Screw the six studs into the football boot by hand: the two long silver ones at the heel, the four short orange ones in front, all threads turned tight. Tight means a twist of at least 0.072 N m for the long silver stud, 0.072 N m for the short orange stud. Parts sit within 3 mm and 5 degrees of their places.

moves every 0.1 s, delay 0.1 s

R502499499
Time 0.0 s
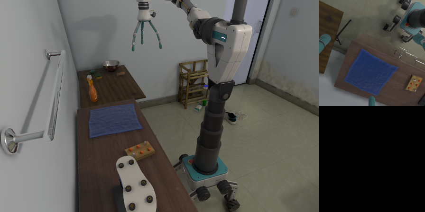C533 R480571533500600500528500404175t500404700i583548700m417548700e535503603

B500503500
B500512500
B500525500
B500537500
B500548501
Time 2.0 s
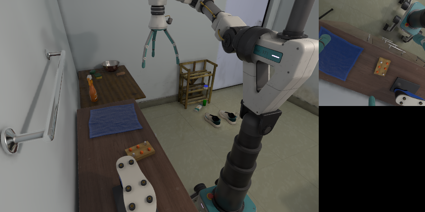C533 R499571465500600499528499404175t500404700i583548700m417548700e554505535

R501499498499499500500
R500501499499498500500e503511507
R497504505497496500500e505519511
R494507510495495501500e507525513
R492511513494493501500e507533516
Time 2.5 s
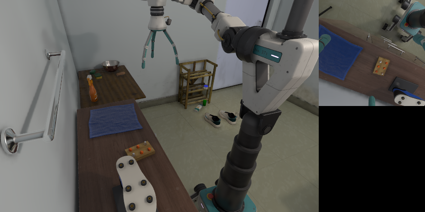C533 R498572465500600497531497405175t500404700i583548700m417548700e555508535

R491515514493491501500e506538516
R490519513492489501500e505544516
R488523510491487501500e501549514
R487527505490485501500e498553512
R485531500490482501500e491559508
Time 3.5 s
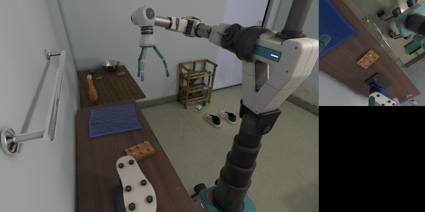C533 R487596464505596471573477436175t500404700i583548700m417548700e548549540

R481534449493464507500e459538474
R482531443494462507500e456533469
R483527438496460509500e453526464
R485523435497459510500e451519459
R486519434499459511500e451512456
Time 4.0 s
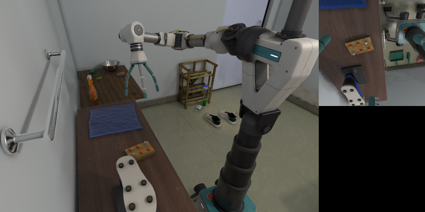C533 R479609441513594468597482485175t500404700i583548700m417548700e529563526

R488514435501459511500e452503454
R490510438503460512500e454495453
R491506443505461512500e458488454
R492503448506463512500e462484455
R492500454507465512500e467480458
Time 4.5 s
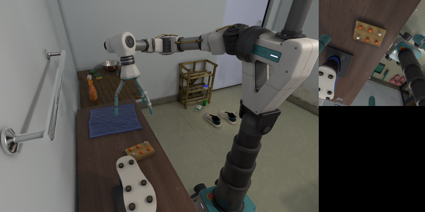C533 R474614418513597480592496539175t500404700i583548700m417548700e509562506

R492498460507468511500e471478459
R492497467508472511500e477478465
R493496473508475509500e481479468
R494496478507479508500e485480473
R495495482506483507500e489483479
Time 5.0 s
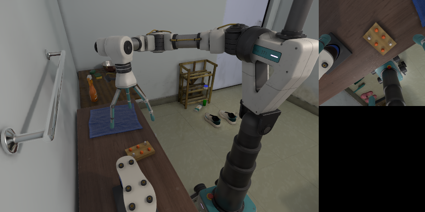C533 R470613405505600495569500572175t500404700i583548700m417548700e499553491

R496496487505487506500e492485484
R497496492504491504500
R499497495
hold
hold
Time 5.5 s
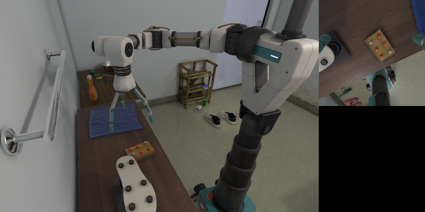C533 R468613402500600500560500580175t500404700i583548700m417548700e497549486

hold
R502499499
hold
R503499499
R503498499
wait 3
